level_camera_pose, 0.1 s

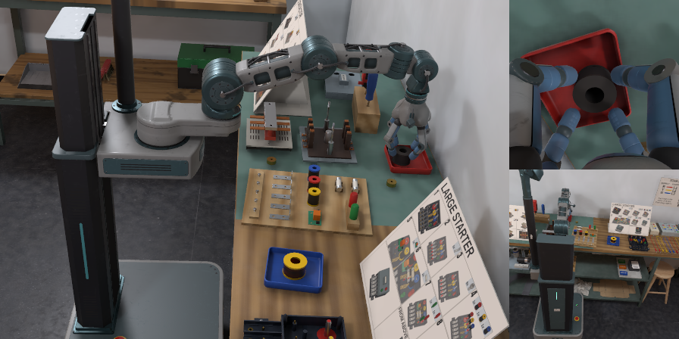R 493 967 1600, -1 100 0, -48 -1 88, 60, tips 0 -39 157, 40 0 158, 0 40 158, -39 0 157. Base. Camera 1017, 3 55 83, 100 -6 0
R623742650499600500452499588060t500500500i500500500m500500500r500500500 B500500500

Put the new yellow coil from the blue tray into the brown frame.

R622736648499600500455499589060t500500501i499500500
